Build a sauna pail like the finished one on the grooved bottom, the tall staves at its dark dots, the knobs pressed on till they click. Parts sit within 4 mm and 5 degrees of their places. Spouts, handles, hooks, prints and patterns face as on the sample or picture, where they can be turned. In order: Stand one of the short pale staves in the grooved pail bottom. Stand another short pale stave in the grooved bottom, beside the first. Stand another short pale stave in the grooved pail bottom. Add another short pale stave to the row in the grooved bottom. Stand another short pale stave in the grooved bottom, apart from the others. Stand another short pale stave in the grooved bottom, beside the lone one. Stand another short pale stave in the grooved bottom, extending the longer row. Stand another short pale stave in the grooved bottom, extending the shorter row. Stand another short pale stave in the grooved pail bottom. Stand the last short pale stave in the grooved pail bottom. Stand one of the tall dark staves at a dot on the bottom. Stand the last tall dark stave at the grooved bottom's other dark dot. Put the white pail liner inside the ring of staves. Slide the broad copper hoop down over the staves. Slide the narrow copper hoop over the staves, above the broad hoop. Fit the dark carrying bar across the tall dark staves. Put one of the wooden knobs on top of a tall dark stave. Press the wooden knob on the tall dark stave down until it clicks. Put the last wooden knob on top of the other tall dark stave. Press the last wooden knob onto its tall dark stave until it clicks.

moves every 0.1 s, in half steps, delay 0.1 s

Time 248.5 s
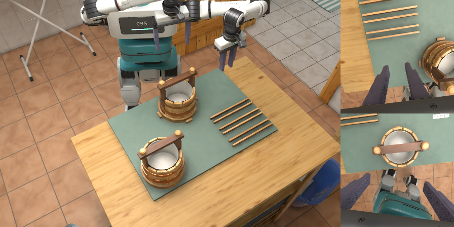C554 R495730508500600500404500473120e422682511 L554755499500600500414500450036e594716555

done
